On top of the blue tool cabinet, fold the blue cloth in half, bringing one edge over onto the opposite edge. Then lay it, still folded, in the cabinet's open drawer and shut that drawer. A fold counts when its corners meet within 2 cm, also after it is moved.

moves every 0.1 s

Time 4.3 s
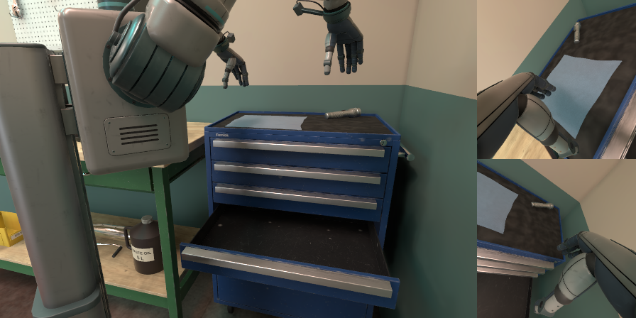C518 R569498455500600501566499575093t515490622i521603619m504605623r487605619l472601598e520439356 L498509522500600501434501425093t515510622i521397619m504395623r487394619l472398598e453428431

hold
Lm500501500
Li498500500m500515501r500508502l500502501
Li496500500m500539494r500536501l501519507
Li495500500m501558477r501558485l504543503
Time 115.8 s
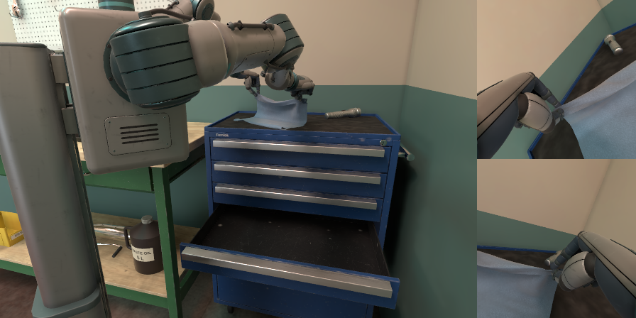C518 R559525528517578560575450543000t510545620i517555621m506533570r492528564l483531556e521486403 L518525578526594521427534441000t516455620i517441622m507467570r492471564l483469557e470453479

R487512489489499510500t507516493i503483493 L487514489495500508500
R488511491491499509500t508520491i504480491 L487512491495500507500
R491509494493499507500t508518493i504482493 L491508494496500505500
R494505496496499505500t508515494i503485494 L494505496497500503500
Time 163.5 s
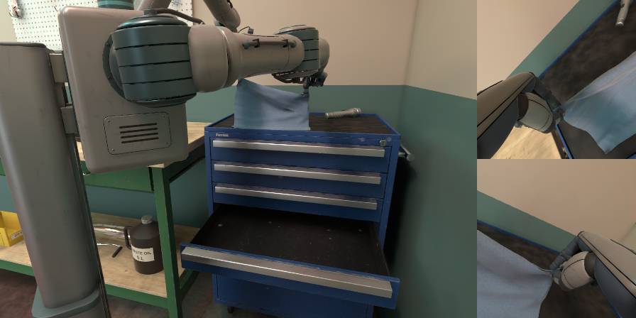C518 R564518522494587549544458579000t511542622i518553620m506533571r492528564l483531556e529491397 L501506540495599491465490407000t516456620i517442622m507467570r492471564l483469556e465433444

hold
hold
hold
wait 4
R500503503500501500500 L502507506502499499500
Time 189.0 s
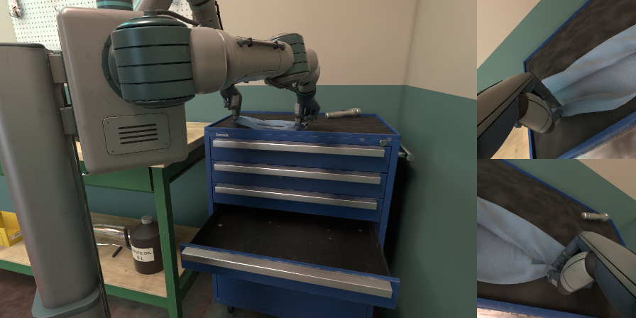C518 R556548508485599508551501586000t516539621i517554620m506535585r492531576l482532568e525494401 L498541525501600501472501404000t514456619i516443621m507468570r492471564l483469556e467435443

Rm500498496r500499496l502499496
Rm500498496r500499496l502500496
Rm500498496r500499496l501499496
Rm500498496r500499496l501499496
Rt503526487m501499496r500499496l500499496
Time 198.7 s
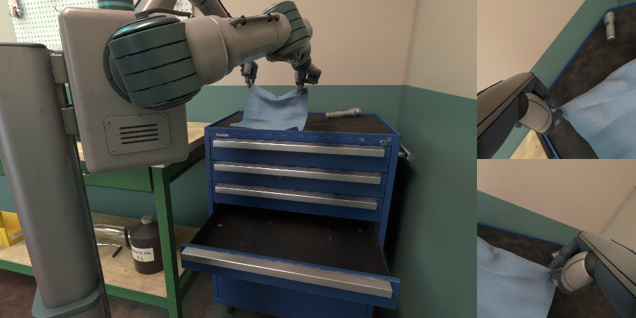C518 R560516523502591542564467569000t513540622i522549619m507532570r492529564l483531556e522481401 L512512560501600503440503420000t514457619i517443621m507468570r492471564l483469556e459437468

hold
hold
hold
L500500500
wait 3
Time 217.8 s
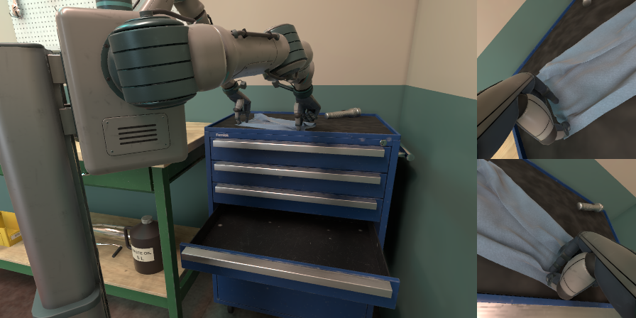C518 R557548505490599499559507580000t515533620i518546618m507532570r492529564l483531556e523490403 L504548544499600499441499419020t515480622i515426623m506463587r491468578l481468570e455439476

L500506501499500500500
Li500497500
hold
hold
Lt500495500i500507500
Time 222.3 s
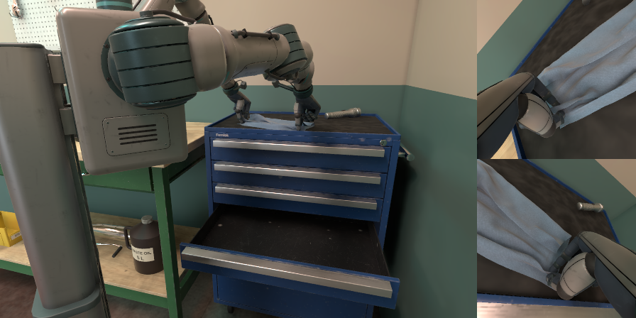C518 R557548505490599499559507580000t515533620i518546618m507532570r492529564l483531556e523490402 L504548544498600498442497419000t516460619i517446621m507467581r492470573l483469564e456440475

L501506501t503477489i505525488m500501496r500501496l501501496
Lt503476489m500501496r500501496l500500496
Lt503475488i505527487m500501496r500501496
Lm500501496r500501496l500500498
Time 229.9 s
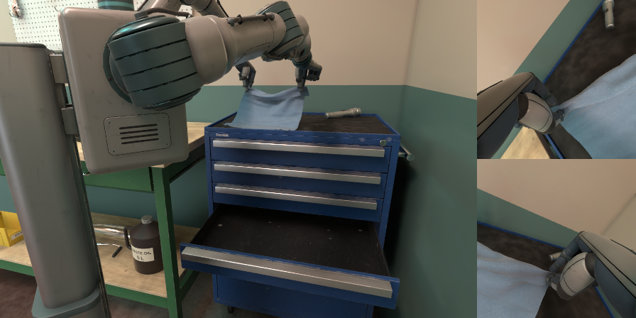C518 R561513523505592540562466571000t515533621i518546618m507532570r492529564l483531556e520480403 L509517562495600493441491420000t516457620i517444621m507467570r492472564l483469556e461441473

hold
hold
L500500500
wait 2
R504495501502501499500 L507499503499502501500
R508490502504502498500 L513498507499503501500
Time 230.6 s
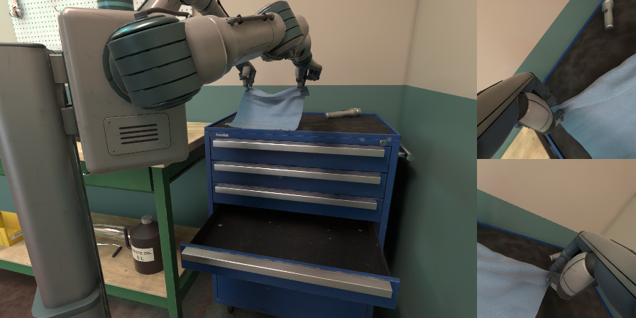C518 R562512523505591541562465570000t515533621i518546618m507532570r492529564l483531556e520480403 L510516562494600493440491421000t516457620i517444621m507467570r492472564l483469556e461441473

R509489503504502498500 L515499508499503501500
R508491503504502498500 L513500507498502501500
R504495502 L507500504499501501500
R502498500
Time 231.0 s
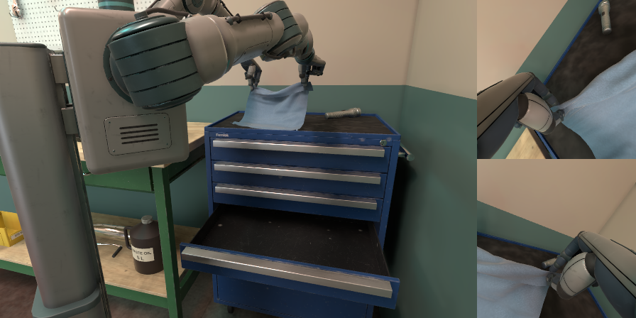C518 R565509525509589545563460567000t515533621i518546618m507532570r492529564l483531556e519480403 L515516566492599491438488423000t516457620i517444621m507467570r492472564l483469556e464446477

hold
hold
hold
hold
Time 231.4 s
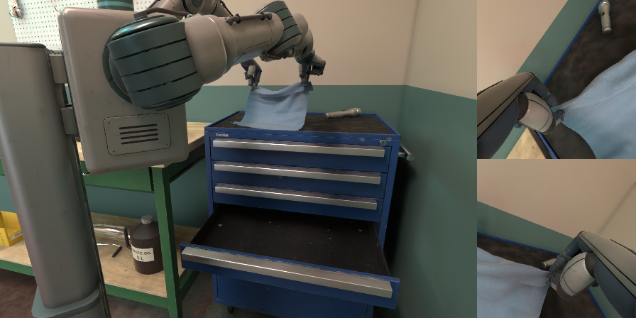C518 R565509524509589545563460567000t515533621i518546618m507532570r492529564l483531556e519480403 L515516565492599491438488423000t516457620i517444621m507467570r492472564l483469556e464446477

R501491501502500499500 L500493500498500501500
R502484500503501498500 L501488499497500502500
R502491500 L500491499497500503500
R502505500 L500498499498500502500
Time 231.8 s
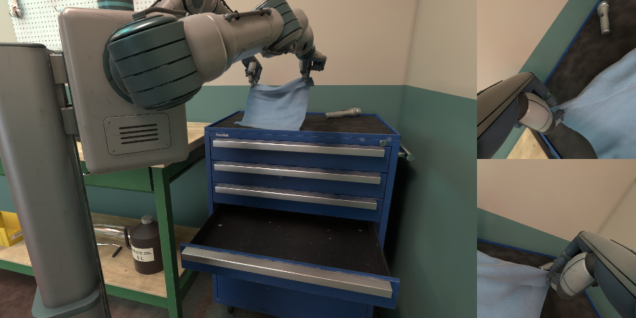C518 R566505525511587547563457565000t515533621i518546618m507532570r492529564l483531556e519478403 L515512565490599488438484423000t516457620i517444621m507467570r492472564l483469556e464447478

R501519501499500501500 L500506500
R501527500497500502500 L499513500
R498530498496500503500 L498517499
R497529497495499503500 L497519498
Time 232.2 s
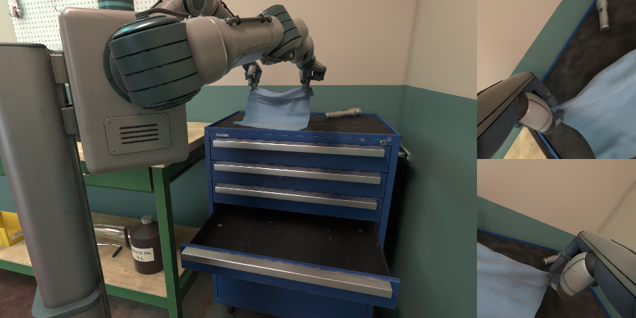C518 R566515524508589544564461566000t515533621i518546618m507532570r492529564l483531556e519482404 L514517565489599487438483423000t516457620i517444621m507467570r492472564l483469556e464447479

R497524496495499503500 L497517497
R498518497496499503500 L498513497
R498510499
R499503500 L500502499
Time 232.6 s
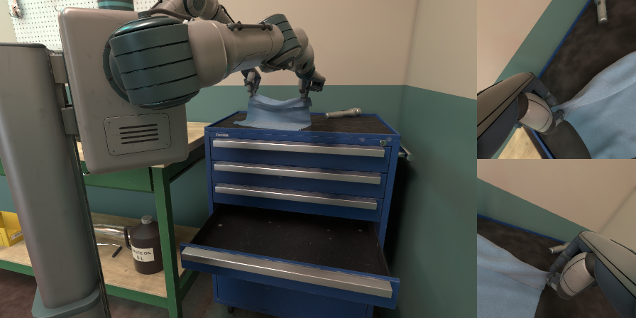C518 R565523523504592539564467569000t515533621i518546618m507532570r492529564l483531556e519486405 L513523564489599487438483423000t516457620i517444621m507467570r492472564l483469556e464448479

hold
hold
hold
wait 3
R498508499500499500500 L497509499498497501500
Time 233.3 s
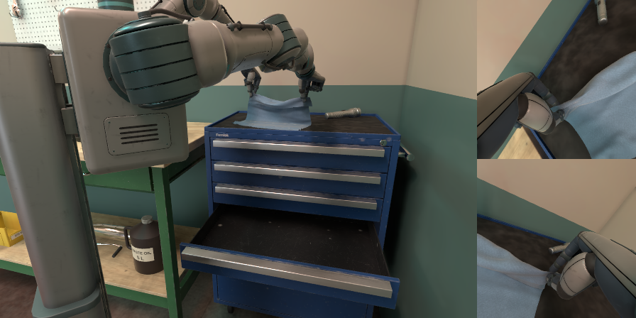C518 R565523523505592539564467569000t515533621i518546618m507532570r492529564l483531556e519486405 L513523564489599487438483423000t516457620i517444621m507467570r492472564l483469556e464448479

R497517499500497501500e506508496 L494518496497494502500
R495522497497497502500e506511496 L491522493497494503500
R494521494494497503500e504508497 L489521490497496503500
R491518491492498504500 L487519488497498502500e504498494
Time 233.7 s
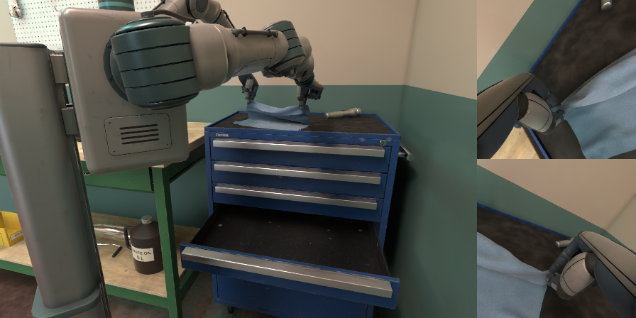C518 R563531521501594535562472573000t515533621i518546618m507532570r492529564l483531556e522489403 L510531561487597481445477420000t516457620i517444621m507467570r492472564l483469556e466448478

R489516490491499504500 L487517487498499502500e502497494
R491512492493499504500 L489513489498500502500e499497496
R494509494495499503500 L493509492
R498505497497500501500 L497504497
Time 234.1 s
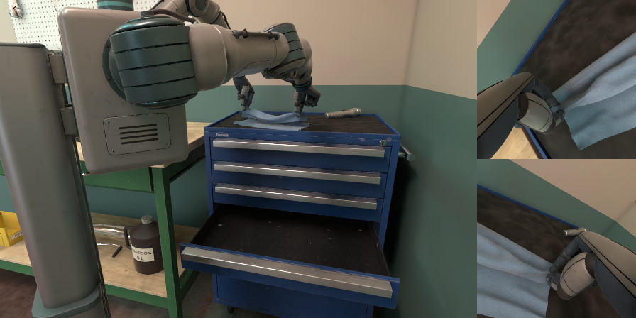C518 R559537518496597525562483577000t515533620i518546618m507532570r492529564l483531556e522489403 L506537556485597479446474420000t516457620i517444621m507467570r492472564l483469556e467447476

L499501499
hold
L500500500
hold
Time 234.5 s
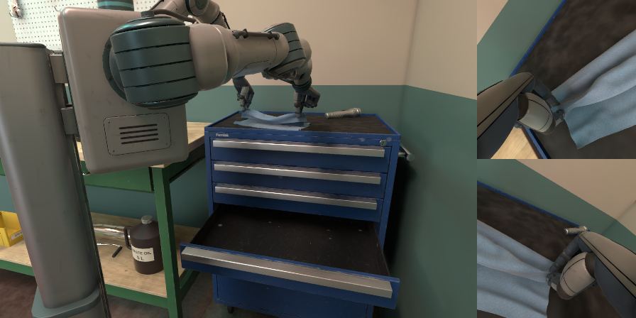C518 R559537517496597524562484577000t515533620i518546618m507532570r492529564l483531556e522489403 L505537555485597479446474420000t516457620i517444621m507467570r492472564l483469556e467447476

hold
R500504501 L501504501
R500511502 L501510502
R502513503502499500500 L503513504
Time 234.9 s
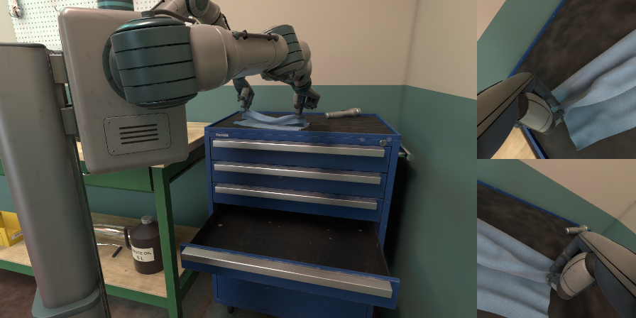C518 R559539518496597524562484577000t515533620i518546618m507532570r492529564l483531556e521491404 L506539556485597479446474420000t516457620i517444621m507467570r492472564l483469556e467448477

R504511505505500499500 L505511507
R506509507506500497500 L508508509
R506507509508500496500 L509506511
R507506509509501495500 L508506512501499499500
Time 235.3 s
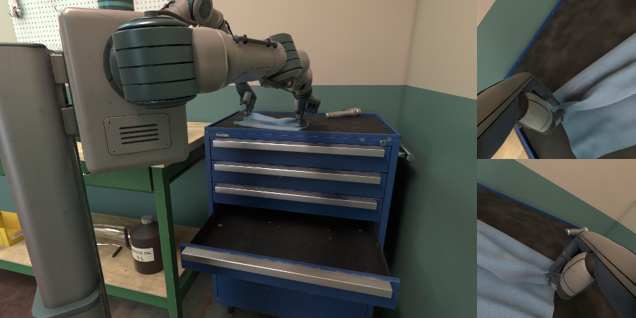C518 R561543521498594533561475575000t515533620i518546618m507532570r492529564l483531556e521494404 L508543560485596478446474420000t516457620i517444621m507467570r492472564l483469556e469453481

R507507509509501495500 L508507511502499498500
R505507508507501496500 L507506508503500498500
R504505506506501497500 L505505506503500498500
R503503503504500497500 L502503504502500498500
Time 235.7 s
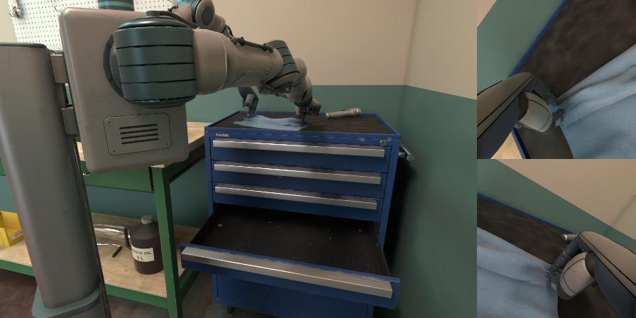C518 R564546525504590543560463571000t515533621i518546618m507532570r492529564l483531556e519497405 L511546564488598482446478419000t516457620i517444621m507467570r492472564l483469556e470456483

hold
hold
L501500500
R500501500
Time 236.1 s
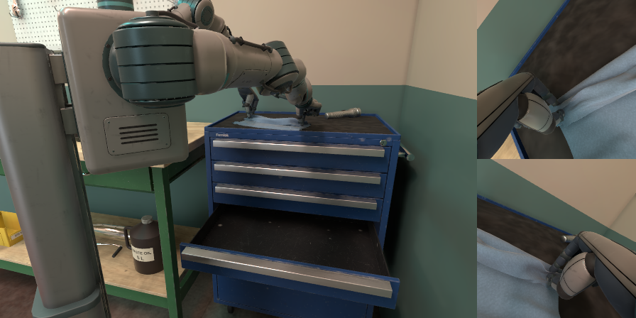C518 R564546525505589544560461570000t515533620i518546618m507532570r492529564l483531556e519498406 L511546564489598482445479419000t516457620i517444621m507467570r492472564l483469556e469457483

R498501498498500501500 L498500497
R497501496496500502500 L494500493
R496501495495501503500 L492500491501500500500
R495501494494501503500 L492500491
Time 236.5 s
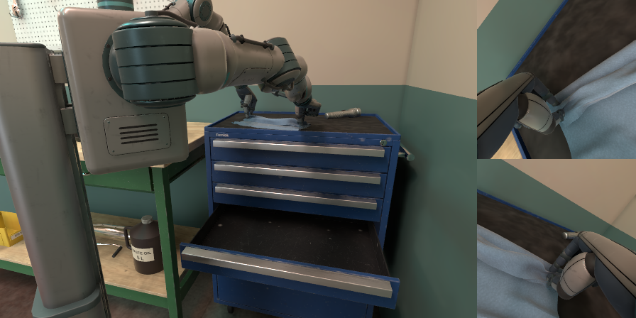C518 R562546523503592539561467572000t515533620i518546618m507532570r492529564l483531556e520496405 L509546561489598483445480419000t516457620i517444621m507467570r492472564l483469556e469454482

R495501494494500503500 L492500491
R496500495495500502500 L492500491
R496500496496500502500 L494500492500501501500
R497501497496500502500 L496500494
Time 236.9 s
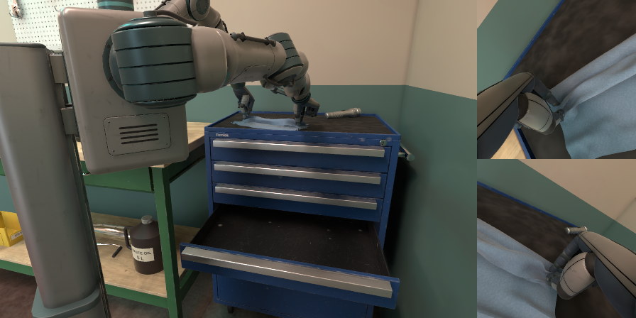C518 R561546520500595532562475574000t515533620i518546618m507532570r492529564l483531556e521494404 L506546557488598484445480419000t516457620i517444621m507467570r492472564l483469556e467450479

R499500498 L498500497500500500500
hold
hold
hold
hold
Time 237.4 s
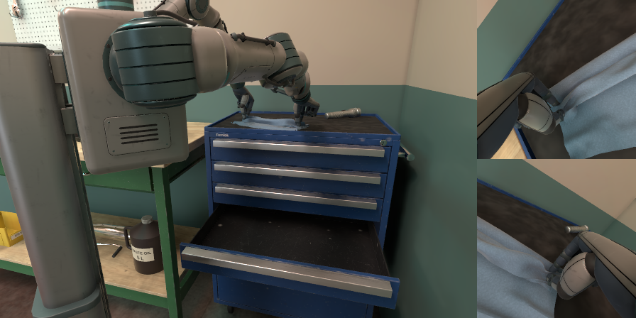C518 R560546520500595531562476575000t515533620i518546618m507532570r492529564l483531556e521494404 L506546557488598483445480419000t516457620i517444621m507467570r492472564l483469556e467449479

R501491501501500499500 L501492501501501500500
R503481502502500499500 L503483503501502499500
R505470502503501499500 L505474504502502498500
R505464502503501499500 L506468504502503498500
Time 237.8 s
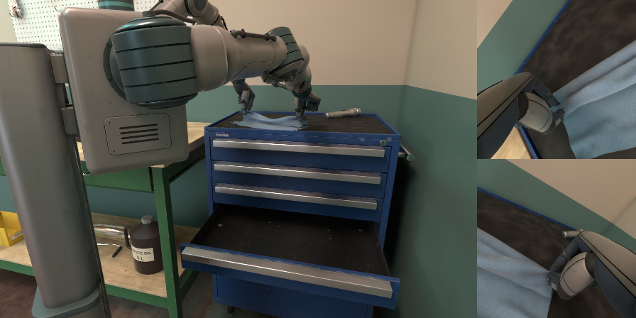C518 R562539521501594533562473574000t515533620i518546618m507532570r492529564l483531556e521490404 L507540558489598485443482420000t516457620i517444621m507467570r492472564l483469556e465447478

R505460503503501498500 L507464504503503498500
R506460504504502498500 L507466505502503498500e497493493
R505462504505502498500 L507471505502502498500
R505466504505501497500 L507476505502501498500
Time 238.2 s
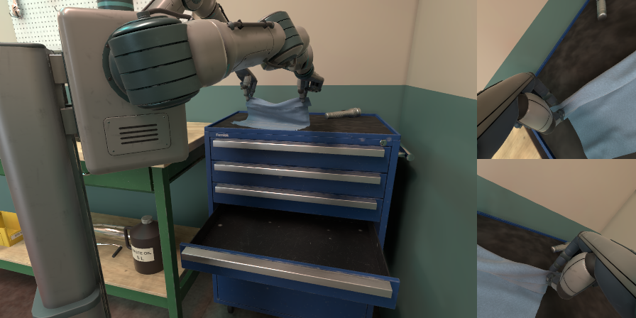C518 R564521523504592539563467570000t515533621i518546618m507532570r492529564l483531556e520484403 L510525560492599490439487422000t516457620i517444621m507467570r492472564l483469556e463444475

R505468504505501496500 L506479505
R504468504505501497500e498493499 L506480505501500499500
R503473503505501497500e500494499 L506482505502500499500
R504482502505501498500 L506486505502500498500
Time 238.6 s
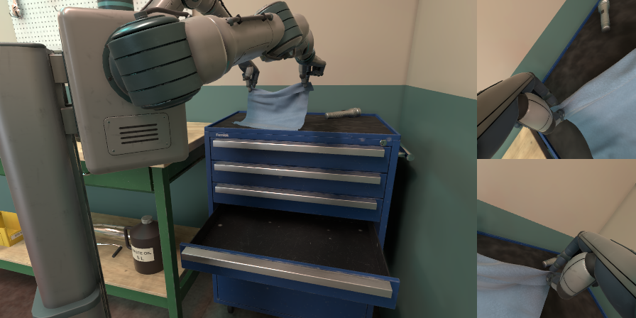C518 R565508524509589545563459567000t515533621i518546618m507532570r492529564l483531556e520480403 L513516563493599492439490421000t516457620i517444621m507467570r492472564l483469556e463443474

R503502502502501499500 L505497505
R501521501499500501500 L503508505
R499531500498499502500 L502516504501500500500
R499533499497500503500 L501519503501500499500
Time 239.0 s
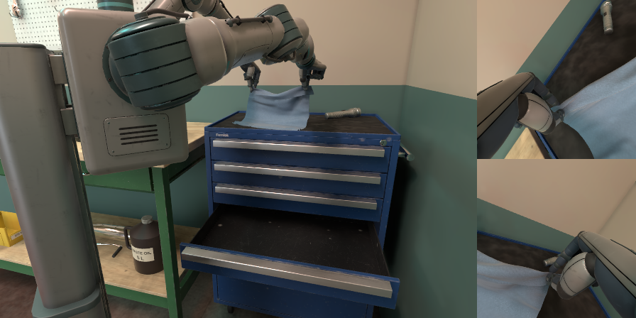C518 R566514525508589546563460567000t515533621i518546618m507532570r492529564l483531556e520482403 L514518565495600493439491421000t516457620i517444621m507467570r492472564l483469556e464445475

R498531497496500504500 L499520501502500499500
R495529496495499504500 L498521500502500499500
R496523496495499503500 L498519499501500499500
R498516497 L499513499501500499500
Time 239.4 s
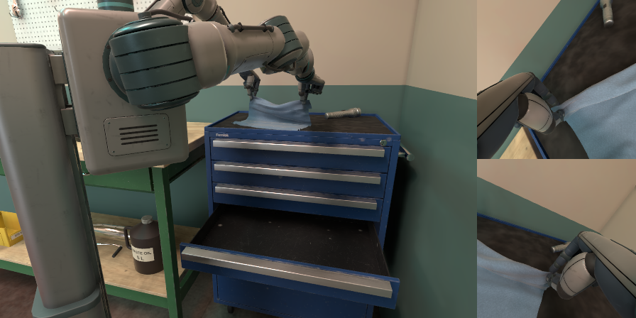C518 R565526523504592540564467569000t515533621i518546618m507532570r492529564l483531556e520487404 L514527565496600495439494421000t516457620i517444621m507467570r492472564l483469556e464446477

R499509499498500501500 L499507500
hold
L500500499
hold
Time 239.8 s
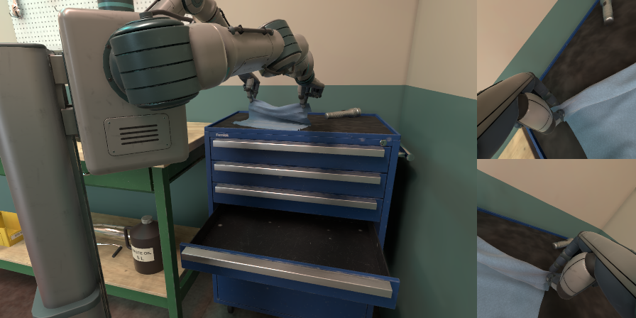C518 R564528523503592538564469570000t515533621i518546618m507532570r492529564l483531556e520488405 L514528565496600496439495421000t516457620i517444621m507467570r492472564l483469556e463446477

hold
hold
R500509500502500501500 L503508503501500499500
R500519500503500503500 L506517506503501497500
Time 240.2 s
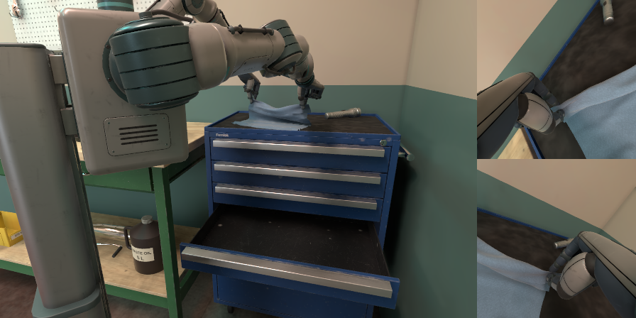C518 R564531523502592540565469570000t515533621i518546618m507532570r492529564l483531556e520488404 L514530566498600497439496421000t516457620i517444621m507467570r492472564l483469556e464447478

R500525501505500503500 L509523508504502496500
R502525503507500502500 L510524510504503496500
R502521504509500501500e505514498 L510521512504503496500
R502516505510499500500 L509517512504503496500
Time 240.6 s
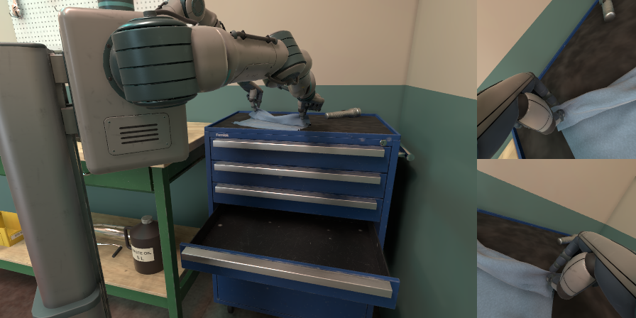C518 R565540525499587550565463566000t515533621i518546618m507532570r492529564l483531556e522493403 L519540571503600503435505424000t516457620i517444621m507467570r492472564l483469556e462452485

R502511504508499499500 L507512509504502496500
R501508503506499499500t503526489i505477485r500500499 L504507506
Rt502519493i503487493m500500504r500500502l500500502 L502503503501501499500t502486492i503519492m500500504r499499502l500500502
Rt501502499i499508502m499502509r500501506l500500506 L501501501t500504500i500500499m500499511r499499505l500500505
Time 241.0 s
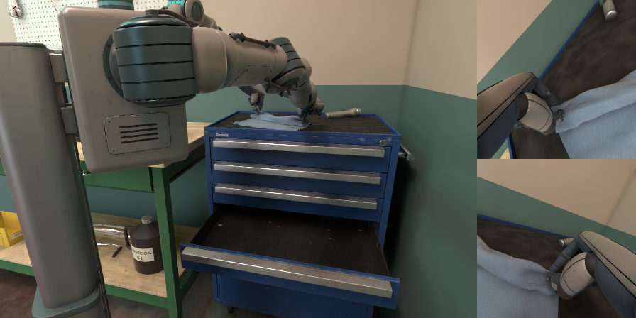C518 R565543526499583556564458564000t515533621i518547618m507532572r492529565l483531557e522496404 L520543573506600506434508425000t516458620i518444621m507467572r492471565l483469557e461455489

Rt500491501i497523505m499502513r500500509l500500510 Lt499518502i498486502m500497511r499498511l500499510
R500500500t500489501i497526504m499502512r499502511 Lt499520502i497483502m500497509
Ri498521503m500503508 Lt499517502m499497508
Ri499508501m500501503 Lt500507500i499494500r500499503
